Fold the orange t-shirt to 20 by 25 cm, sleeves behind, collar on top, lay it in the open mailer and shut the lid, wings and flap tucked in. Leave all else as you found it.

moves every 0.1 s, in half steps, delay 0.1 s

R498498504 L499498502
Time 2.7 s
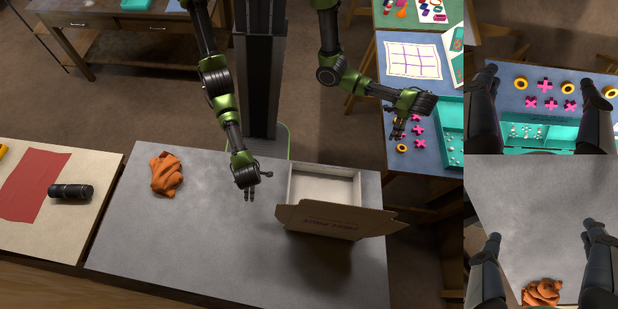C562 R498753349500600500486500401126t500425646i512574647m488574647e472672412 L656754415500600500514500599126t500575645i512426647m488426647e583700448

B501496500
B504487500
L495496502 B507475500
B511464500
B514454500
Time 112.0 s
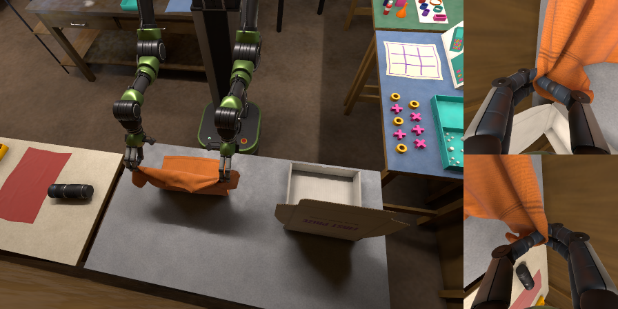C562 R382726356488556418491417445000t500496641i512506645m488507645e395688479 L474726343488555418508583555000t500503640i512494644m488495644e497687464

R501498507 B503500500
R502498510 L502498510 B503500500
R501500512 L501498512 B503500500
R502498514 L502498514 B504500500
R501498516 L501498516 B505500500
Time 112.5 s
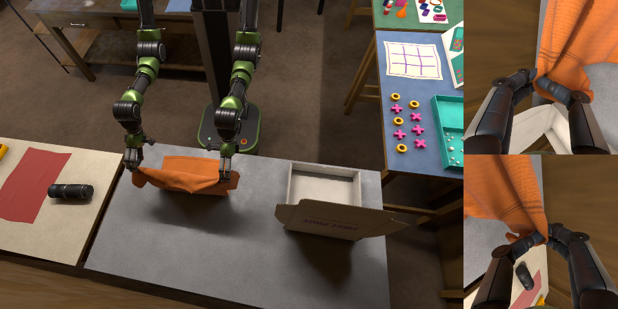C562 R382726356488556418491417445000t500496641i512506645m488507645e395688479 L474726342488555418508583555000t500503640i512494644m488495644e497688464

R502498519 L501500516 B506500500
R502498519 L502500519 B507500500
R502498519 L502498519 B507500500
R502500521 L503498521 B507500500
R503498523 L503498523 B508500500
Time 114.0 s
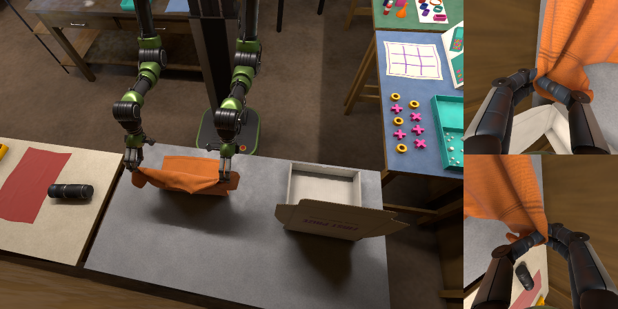C562 R382726356488556418491417445000t500496641i512506645m488507645e394695477 L474726342488555418508583555000t500503640i512494644m488495644e498695462

R505498537 L505498537 B513500500
R504498539 L504498539 B514500499
R505498542 L506500540 B515500499
R505500542 L506500540 B515500500
R505500542 L505500542 B515500500
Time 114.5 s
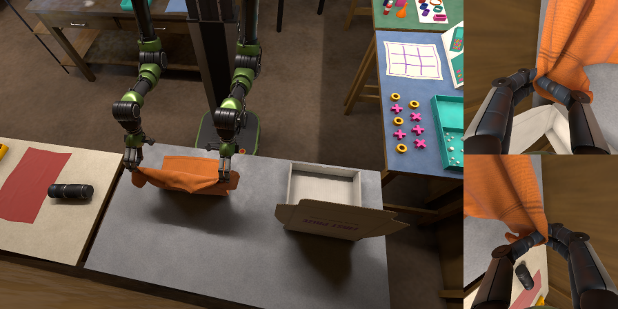C562 R382726356488556418491417445000t500496641i512506645m488507645e393698477 L473726342488555418508583555000t500503640i512494644m488495644e498698461

R507498543 L506498545 B515500500
R506498545 L506498545 B516500500
R505498546 L506498545 B516500500
R506498545 L506498545 B516500500
R506500545 L505500546 B517500500
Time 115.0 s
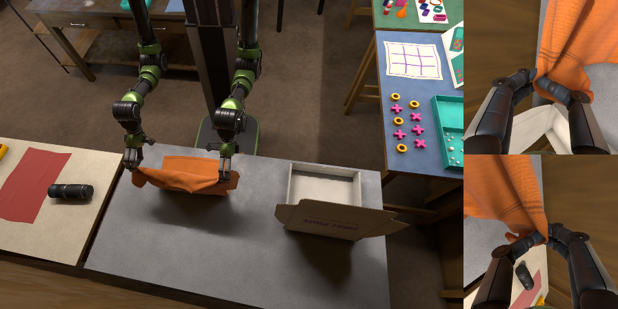C562 R382726356488556418491417445000t500496641i512506645m488507645e393700476 L473726342488555418508583555000t500503640i512494644m488495644e498700460

R505498546 L507498547 B517500500
R507500547 L507498547 B517500500
R506498549 L507498547 B517500500
R506498549 L506498549 B517500500
R506500549 L506500549 B517500500
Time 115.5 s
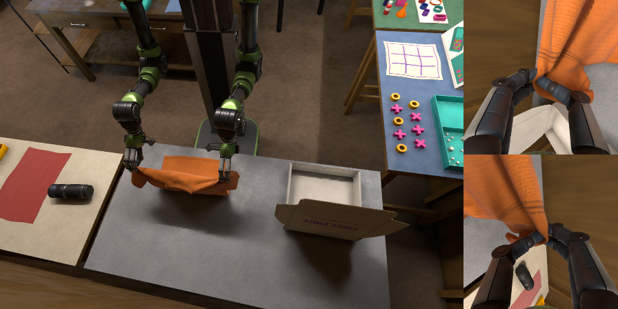C562 R382726356488556418491417445000t500496641i512506645m488507645e392702476 L473726342488555418508583555000t500503640i512494644m488495644e499702460

R507498547 L506498549 B517500500
R507498547 L507498547 B518500500
R506498549 L506500549 B518500500
R506500549 L507500547 B517500500
R506500549 L506500549 B517500500
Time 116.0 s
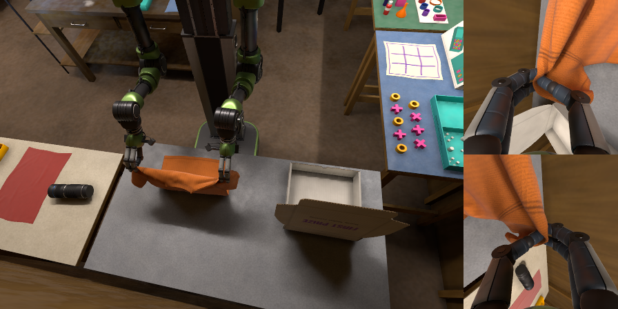C562 R382726356488556418491417445000t500496641i512506645m488507645e391703475 L473726342488555418508583555000t500503640i512494644m488495644e499703459

R506498549 L506498549 B517500500
R506498549 L506498549 B517500500
R506500549 L506498549 B517500500
R507498547 L507498547 B518500499
R507498547 L505498546 B517500499
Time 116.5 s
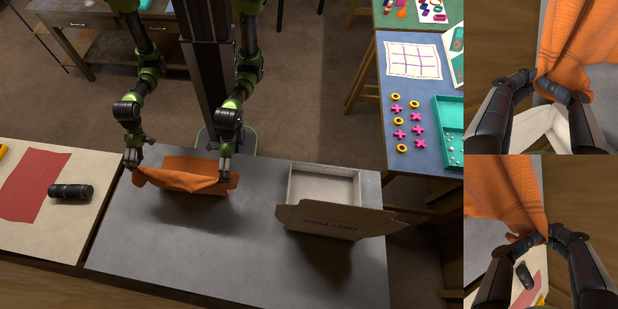C562 R382726356488556418491417445000t500496641i512506645m488507645e390703476 L473726343488555418508583555000t500503640i512494644m488495644e501703459

R505498546 L505500546 B517500500
R505498546 L507500547 B517500500
R507498547 L507498547 B516500500
R508500545 L508500545 B516500500
R506500545 L506498545 B516500500
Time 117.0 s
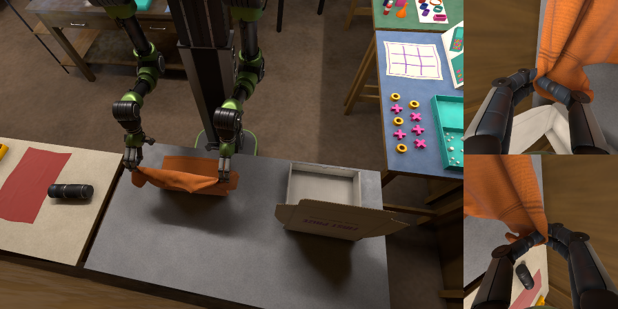C562 R382726356488556418491417445000t500496641i512506645m488507645e389702476 L473726342488555418508583555000t500503640i512494644m488495644e502702459

R506500545 L506500545 B516500500
R505500542 L505498542 B515500500
R505498542 L505498542 B515500500
R505498542 L505498542 B514500500
R505498542 L505500542 B514500500
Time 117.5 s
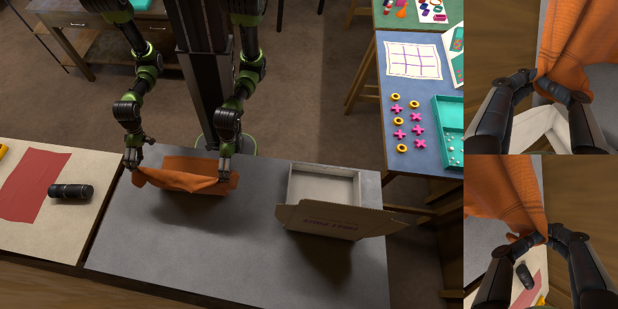C562 R382726356488556418491417445000t500496641i512506645m488507645e388701476 L473726342488555418508583555000t500503640i512494644m488495644e503701459

R506498540 L506498540 B514500500
R504500539 L507500538 B513500500
R506500536 L506498536 B513500500
R505500537 L506500536 B513500500
R505498533 L504498535 B512500500
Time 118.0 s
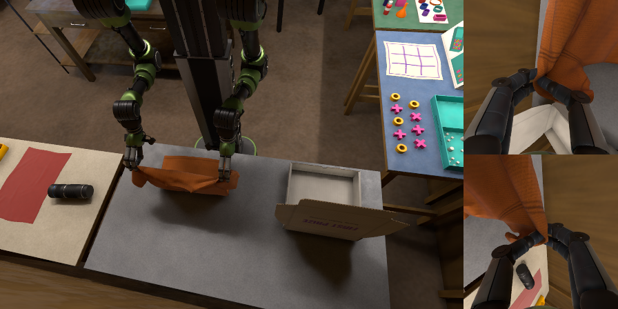C562 R382726357488556418491417445000t500496641i512506645m488507645e386698477 L473726343488555418508583555000t500503640i512494644m488495644e505698459

R503498532 L505500533 B511500500
R503498532 L505498533 B511500500
R504500530 L504500530 B510500500
R505500528 L503498528 B510500500
R503500528 L504500526 B509500500
